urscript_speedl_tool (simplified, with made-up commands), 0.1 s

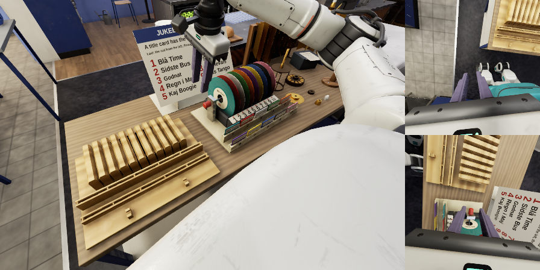R -8 288 475, -12 98 17, -56 -21 80, 40. L -343 177 -109, 0 100 0, 68 0 74, 26. Base. Head -41 49. Camera 1299, 0 75 66, 100 0 0

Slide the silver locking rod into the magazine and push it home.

right: speedl(in_tool([0.033, 0.005, -0.074, 0.00, 0.00, 0.00]), a=5)
right: rq_move(176)
left: speedl(in_tool([0.000, 0.000, 0.000, 0.00, 0.00, 0.00]), a=5)
left: rq_move(203)
set_base([0.000, 0.000, 0.00])
set_head([0.00, 0.00])
